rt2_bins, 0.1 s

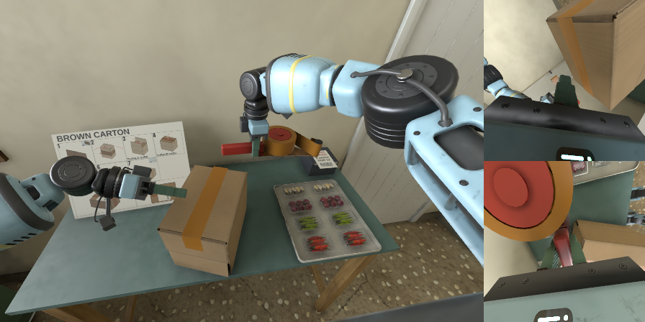R 607 -128 240, 1 1 -100, -100 -1 -1, 22. L 450 83 251, 0 -92 -40, 71 28 -64, 0. Base. Head -9 40. Camera 111 -15 620, 76 -11 -64, -15 -99 0

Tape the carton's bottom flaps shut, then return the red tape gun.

0 128 128 128 128 128 128 255 128 128 128 128 128 128 254 146 139 128 128 128
